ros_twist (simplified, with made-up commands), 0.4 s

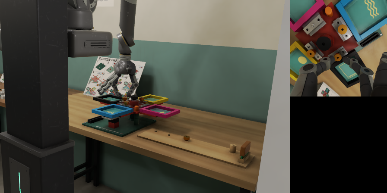R 533 175 940, 0 0 -100, -78 62 0, 24, tips 0 -24 176, 30 125 157, 0 22 178, -30 125 157. Base. Camera -595 -775 1267, 79 57 -22, 59 -80 5

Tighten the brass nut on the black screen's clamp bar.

twist: {linear: {x: 0.000, y: -0.005, z: -0.006}, angular: {x: 0.00, y: 0.00, z: 1.72}}
gripper: {position: 0.011}
thumb: {thumb_x: 0.000, thumb_y: 0.017, thumb_z: 0.000}
index: {index_x: 0.000, index_y: 0.000, index_z: 0.000}
middle: {middle_x: 0.000, middle_y: -0.020, middle_z: 0.000}
ring: {ring_x: 0.000, ring_y: 0.000, ring_z: 0.000}
cmd_vel: {linear: {x: 0.000, y: 0.000}, angular: {z: 0.000}}
